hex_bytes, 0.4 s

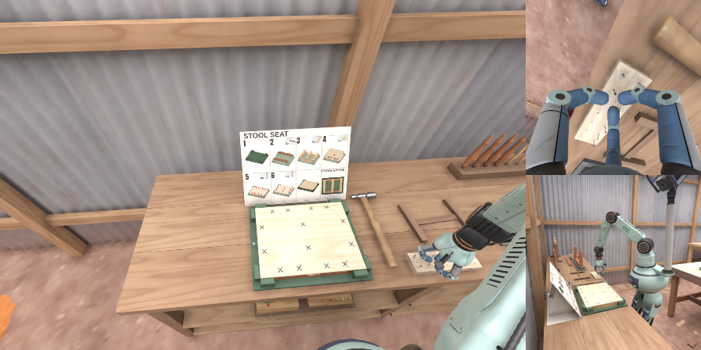R 546 732 280, 0 100 0, -7 0 100, 16, tips 0 -16 133, 14 8 133, -14 8 132. Base. Head -5 48. Camera 1564, 0 74 67, 100 0 0

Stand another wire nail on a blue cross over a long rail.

80A7F4910800800800E3A800800800800800800800800800800800800800800
